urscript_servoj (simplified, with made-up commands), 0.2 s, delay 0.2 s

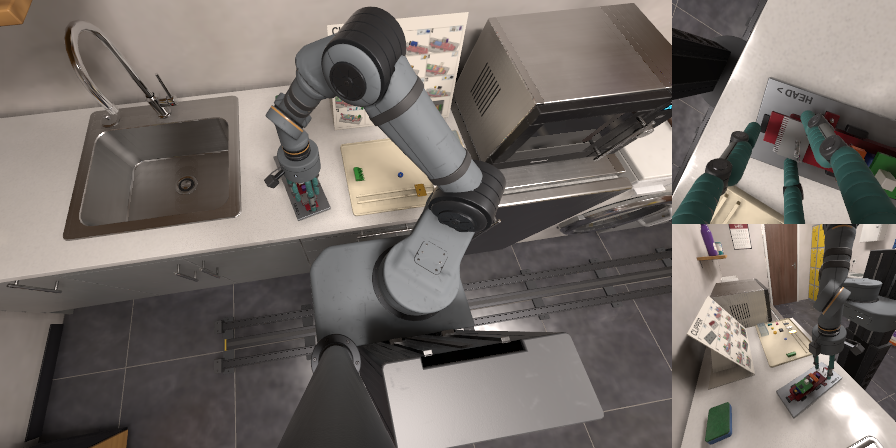R joints 42 -94 44 104 -3 44 50, 368 186 45, -14 -3 -99, 26 96 -7, 54. Torso joints 870. Base. Camera -5 160 767, 36 -5 -93, -15 -99 0
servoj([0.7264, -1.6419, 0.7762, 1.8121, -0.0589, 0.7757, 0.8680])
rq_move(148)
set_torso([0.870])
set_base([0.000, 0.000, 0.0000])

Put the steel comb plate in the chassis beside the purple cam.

servoj([0.7272, -1.6429, 0.7826, 1.8118, -0.0559, 0.7684, 0.8687])
rq_move(120)
